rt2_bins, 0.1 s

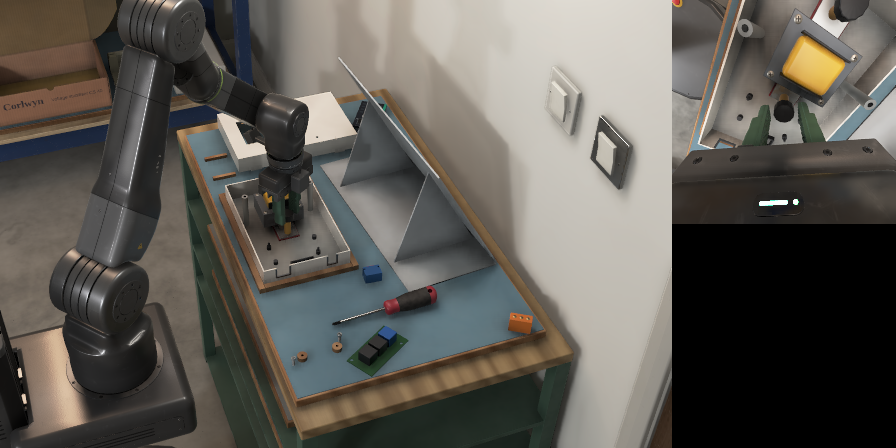R 447 233 83, 0 0 -100, 83 56 0, 34. Base. Camera 19 -1194 1370, 26 70 -66, 94 -34 1

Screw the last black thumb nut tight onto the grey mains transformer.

0 128 128 128 129 128 171 176 128 128 128
